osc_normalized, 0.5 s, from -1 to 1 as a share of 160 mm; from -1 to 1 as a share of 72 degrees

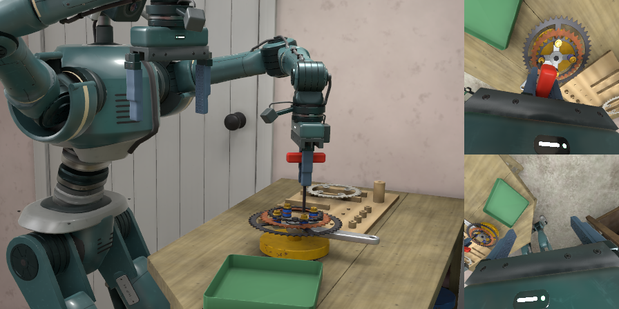R 436 -400 1206, 0 1 -100, -39 -92 0, 110. L 508 18 1019, 0 -1 -100, -50 87 0, 18. Base. Camera 945 -1261 1339, -42 89 -20, 90 43 1

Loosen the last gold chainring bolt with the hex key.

[0.000, 0.000, 0.000, 0.000, 0.000, 0.000, -1.00, 0.004, 0.002, -0.070, 0.004, -0.005, -0.001, 1.00, 0.000, 0.000, 0.000]
